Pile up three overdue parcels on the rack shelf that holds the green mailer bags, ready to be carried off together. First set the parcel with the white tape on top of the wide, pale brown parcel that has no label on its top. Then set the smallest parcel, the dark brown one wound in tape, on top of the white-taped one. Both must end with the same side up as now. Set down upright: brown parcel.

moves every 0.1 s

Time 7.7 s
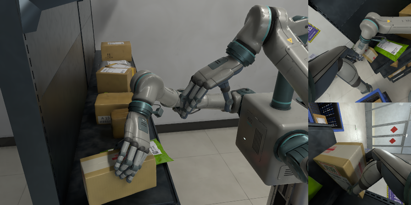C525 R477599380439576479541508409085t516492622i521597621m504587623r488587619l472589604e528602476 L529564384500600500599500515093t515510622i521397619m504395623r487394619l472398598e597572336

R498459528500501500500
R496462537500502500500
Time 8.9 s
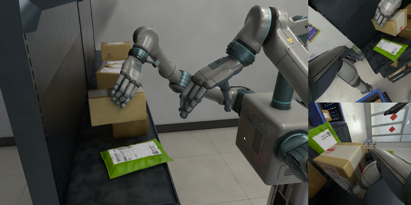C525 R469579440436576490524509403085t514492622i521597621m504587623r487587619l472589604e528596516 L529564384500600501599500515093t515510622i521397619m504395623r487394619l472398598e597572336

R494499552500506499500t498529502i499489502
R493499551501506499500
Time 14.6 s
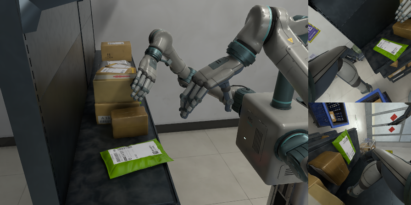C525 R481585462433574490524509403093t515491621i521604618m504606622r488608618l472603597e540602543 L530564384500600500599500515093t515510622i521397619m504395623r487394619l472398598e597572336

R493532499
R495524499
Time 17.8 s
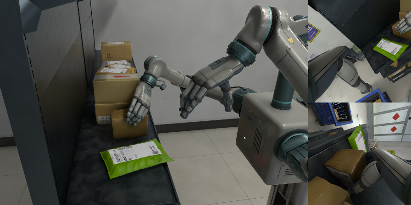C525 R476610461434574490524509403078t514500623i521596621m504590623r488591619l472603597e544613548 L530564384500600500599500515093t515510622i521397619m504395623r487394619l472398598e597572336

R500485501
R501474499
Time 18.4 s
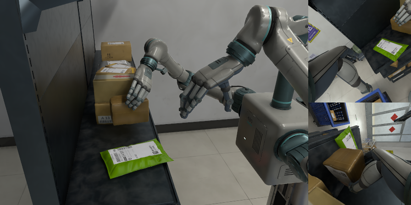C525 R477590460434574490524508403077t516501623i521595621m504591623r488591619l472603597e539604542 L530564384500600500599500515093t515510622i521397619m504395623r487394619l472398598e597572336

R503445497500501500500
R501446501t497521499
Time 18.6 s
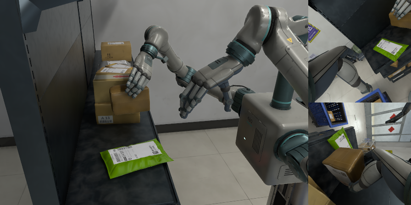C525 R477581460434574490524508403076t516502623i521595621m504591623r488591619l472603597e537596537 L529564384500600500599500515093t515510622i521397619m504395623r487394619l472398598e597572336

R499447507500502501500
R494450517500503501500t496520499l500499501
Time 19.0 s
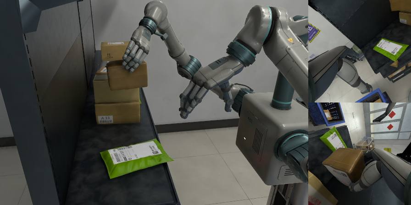C525 R475557467433574493520508402076t514502623i521595621m504591623r488591619l472603598e539583531 L530564384500600500599500515093t515510622i521397619m504395623r487394619l472398598e597572336

R481487544500506500500t498520499l500498501
R479496546500506501500
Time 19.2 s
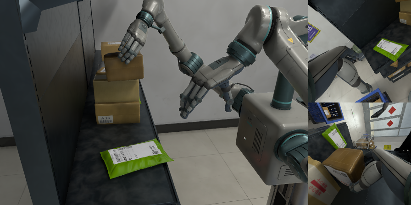C525 R471554476433574496515508402076t514502623i521595621m504591623r488591619l472602598e541580532 L530564384500600500599500515093t515510622i521397619m504395623r487394619l472398598e597572336

R479502542500506501500
R482505533500505500500l500502499
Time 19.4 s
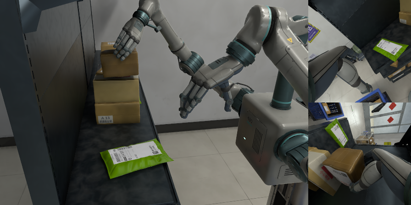C525 R467554483433574498512508401076t514502623i521595621m504591623r488591619l472601599e542580533 L529564384500600500599500515093t515510622i521397619m504395623r487394619l472398598e597572336

R486507523501504500500
R490508513
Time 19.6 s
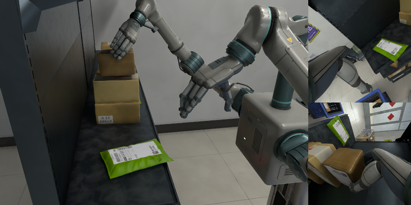C525 R464556490433574500509508401076t514502623i521595621m504591623r488591619l471602598e542581534 L529564384500600500599500515093t515510622i521397619m504395623r487394619l472398598e597572336

R494507506i501498501l500499501
hold
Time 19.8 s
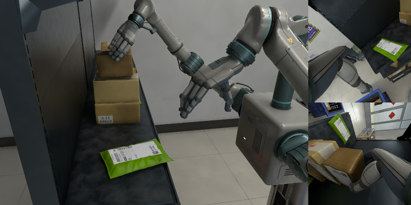C525 R461558493433574501508509401076t514502623i521596621m504591623r488591619l471603598e542581534 L529564384500600500599500515093t515510622i521397619m504395623r487394619l472398598e597572336

R500501500
hold
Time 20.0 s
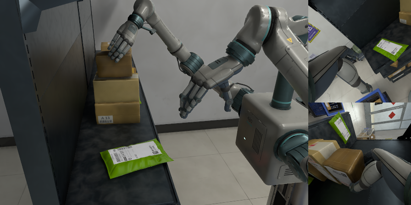C525 R461559493433574501508509401077t514502623i522598621m504591623r488591619l471601598e542582535 L529564384500600500599500515093t515510622i521397619m504395623r487394619l472398598e597572336

hold
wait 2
R501500499
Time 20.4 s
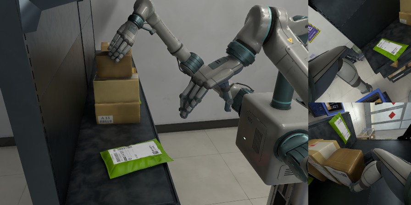C525 R461559493433574501508509401077t514502623i522597621m504590623r488591619l471601599e542582535 L529564384500600500599500515093t515510622i521397619m504395623r487394619l472398598e597572336

R501502498
R502504497
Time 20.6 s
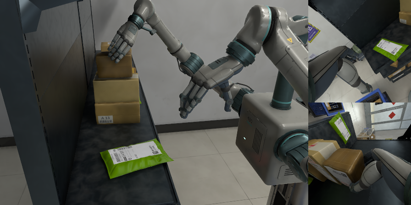C525 R461559492433574501508509401077t514502623i522597621m504590623r488591619l471601599e542582535 L530564384500600500599500515093t515510622i521397619m504395623r487394619l472398598e597572336

R502504497t500520499i499496501l500499501
R502504498
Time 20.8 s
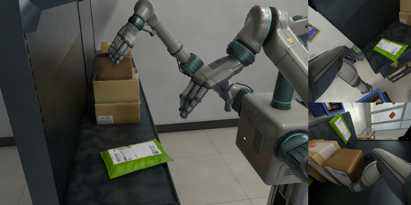C525 R461560492433574501508509401077t514502623i522597621m504590623r488591619l471601599e542583536 L530564384500600500599500515093t515510622i521397619m504395623r487394619l472398598e597572336

R501504498
R500499500
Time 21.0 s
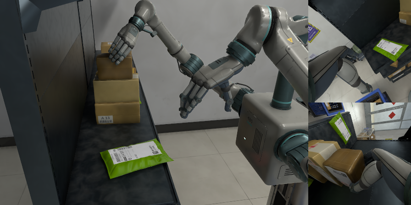C525 R462561492433574501508509401077t514502623i521597621m504590623r488591619l471600599e542584536 L530564384500600500599500515093t515510622i521397619m504395623r487394619l472398598e597572336

R500498500
hold
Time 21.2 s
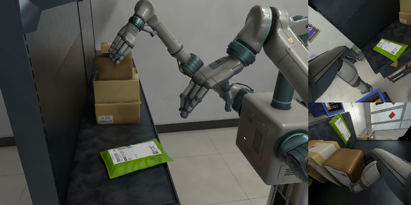C525 R462560491433574501508509401077t514502623i521597621m504590623r488591619l471600599e542583536 L530564384500600500599500515093t515510622i521397619m504395623r487394619l472398598e597572336

hold
hold
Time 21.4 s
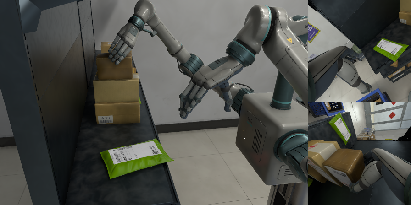C525 R462560491433574501508509401077t514502623i521597621m504590623r488591619l471600599e542583536 L529564384500600500599500515093t515510622i521397619m504395623r487394619l472398598e597572336

hold
R500500499t499516500i499497501m501489499l500499500
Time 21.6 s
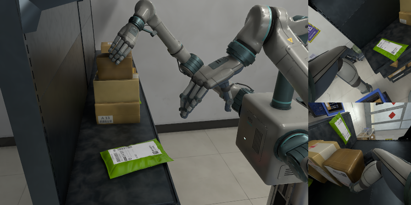C525 R462560491433574501508509401077t514502623i521597621m504590623r488591619l471600599e542583536 L530564384500600500599500515093t515510622i521397619m504395623r487394619l472398598e597572336

R500501499t500506500i500499500m500496500
R500501499t500499500i500501500m500501500r500501500l500501499
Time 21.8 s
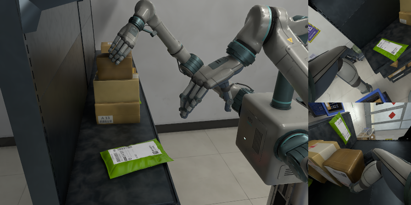C525 R462560491433574501508509401078t514500623i521597621m504590623r488591619l471599599e542583536 L530564384500600500599500515093t515510622i521397619m504395623r487394619l472398598e597572336

Rt500497500i500503499m500503500r500503500l500503499
Rt500496501i500505499m500505500r500506500l500505497
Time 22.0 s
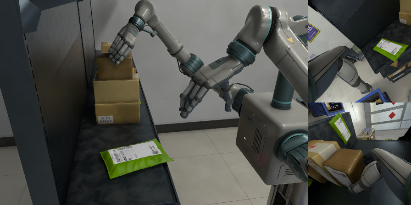C525 R462560491433574501508509401083t515498623i521599620m504592623r488593620l471602598e542583536 L530564384500600500599500515093t515510622i521397619m504395623r487394619l472398598e597572336

R500500500t500486496i500513494m500520497r500518497l500510493
R503497500498500500500t500486496i501513494m500517497l501506495
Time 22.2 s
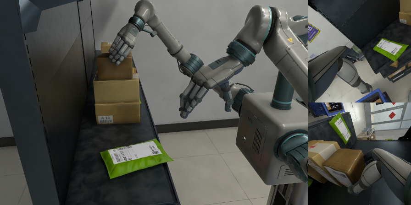C525 R462560491433574501508509401093t514491621i521607618m504603622r488604618l471607594e542583536 L530564384500600500599500515093t515510622i521397619m504395623r487394619l472398598e597572336

R508492501497500500500t501491497i500505497l500502498
R513486502495500499500l500497502
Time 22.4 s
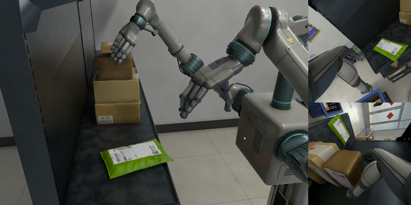C525 R463559491433574500508506400093t515485619i521611616m504609621r488609617l472608593e542584537 L529564384500600500599500515093t515510622i521397619m504395623r487394619l472398598e597572336

R519481503493500499500l500498502
R528480504493500499500i500499500
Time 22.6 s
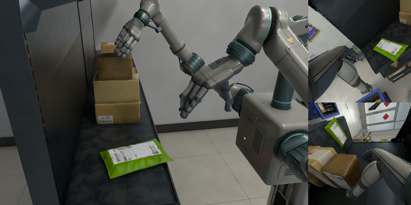C525 R469554492434575495508500400093t515485620i521608616m504610620r488610617l472606595e543583538 L530564384500600500599500515093t515510622i521397619m504395623r487394619l472398598e597572336

R536482505494500500500
R542487507495500500500
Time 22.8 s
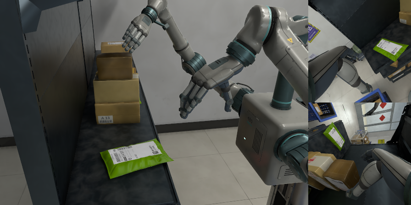C525 R475551492433574493508497400093t515485620i521608616m504610620r488610617l472606595e546583541 L530564384500600500599500515093t515510622i521397619m504395623r487394619l472398598e597572336

R545491508
R540495507
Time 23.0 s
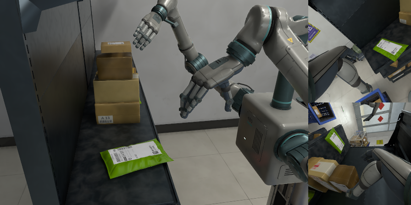C525 R487549495433574491507494400093t515485620i521608616m504610620r488610617l472606595e549585546 L530564384500600500599500515093t515510622i521397619m504395623r487394619l472398598e597572336

R533497505
R524499503
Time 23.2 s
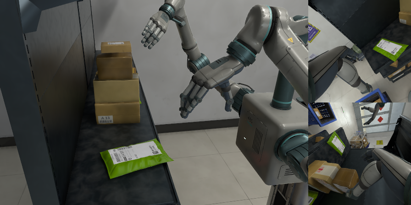C525 R493549496433574491507495400093t515485620i521608616m504610620r488610617l472606595e552586549 L530564384500600500599500515093t515510622i521397619m504395623r487394619l472398598e597572336

R516499502
R508500501
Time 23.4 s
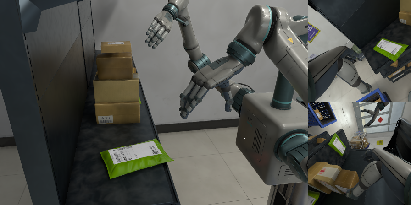C525 R496548496433574491508495400093t515485620i521608616m504610620r488610617l472606595e554587551 L530564384500600500599500515093t515510622i521397619m504395623r487394619l472398598e597572336

hold
R500500500
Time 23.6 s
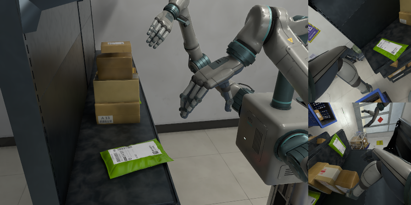C525 R496548496434574491508494400093t515485620i521608616m504610620r488610617l472606595e554587551 L530564384500600500599500515093t515510622i521397619m504395623r487394619l472398598e597572336

hold
hold
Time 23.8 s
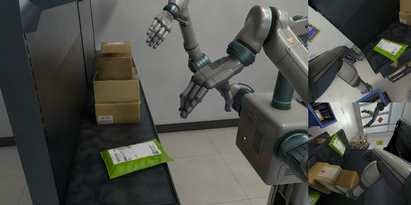C525 R496548496434574491508495400093t515485620i521608616m504610620r488610617l472606595e554587551 L530564384500600500599500515093t515510622i521397619m504395623r487394619l472398598e597572336

hold
hold
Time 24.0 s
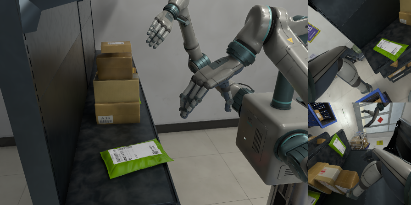C525 R496548496434574491508495400093t515485620i521608616m504610620r488610617l472606595e554587551 L530564384500600500599500515093t515510622i521397619m504395623r487394619l472398598e597572336

hold
hold
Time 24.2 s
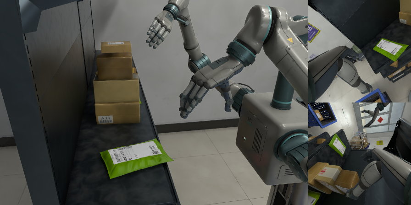C525 R496548496434574491508495400093t515485620i521608616m504610620r488610617l472606595e554587551 L530564384500600500599500515093t515510622i521397619m504395623r487394619l472398598e597572336

hold
hold
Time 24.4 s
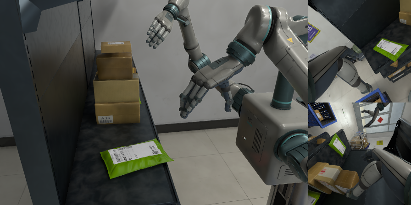C525 R496548496434574491508495400093t515485620i521608616m504610620r488610617l472606595e554587551 L530564384500600500599500515093t515510622i521397619m504395623r487394619l472398598e597572336

done
